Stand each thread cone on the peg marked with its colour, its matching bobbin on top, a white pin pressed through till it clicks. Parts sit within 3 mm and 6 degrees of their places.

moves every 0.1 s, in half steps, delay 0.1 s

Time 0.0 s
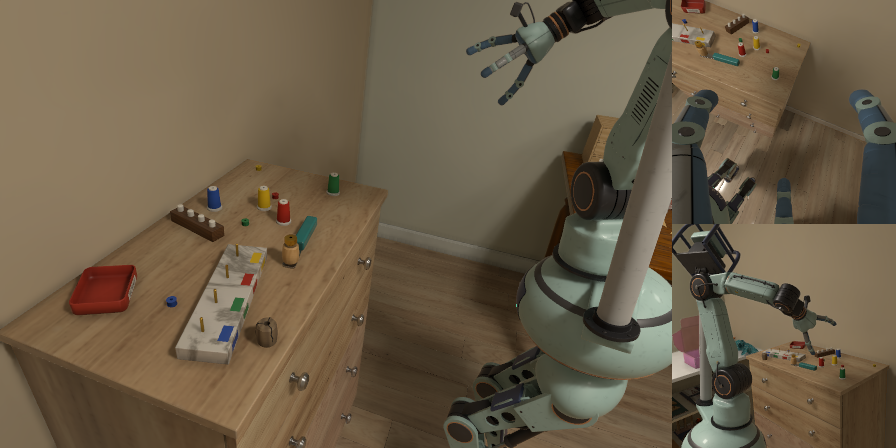C532 R591559519427568508533525591142t500418647i571541647m429541647e636506427

hold
B502502500
B506506500
B511512500
B517518500
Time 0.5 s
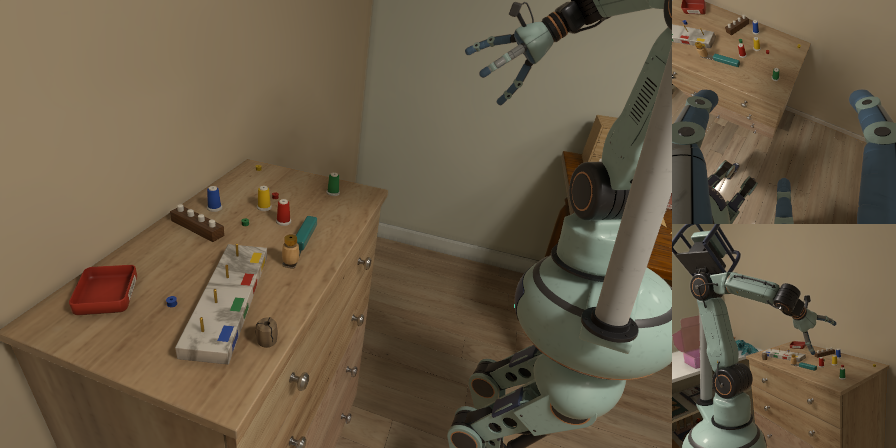C532 R590559519427568508533525591142t500418647i571541647m429541647e634506426

B522523500
B527527499
B530531499
B532533500
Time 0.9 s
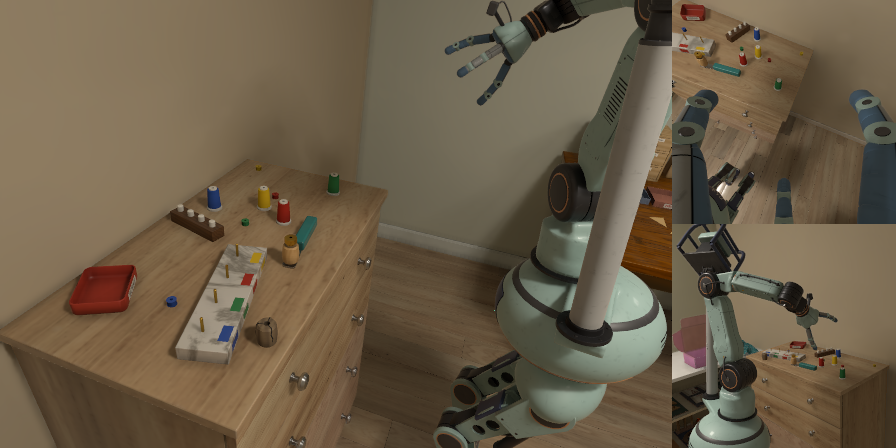C532 R575559515427568508533525591142t500418647i571541647m429541647e621506423

B533534500
B534535499
B533534499
B531532500
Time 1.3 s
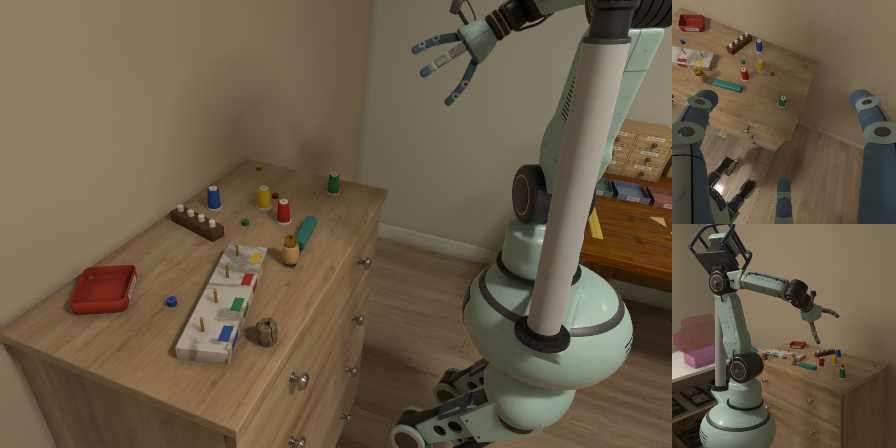C532 R551559510427568508534525591142t500418647i571541647m429541647e596506417

B528529500
B524525500
B519520500
B514515500
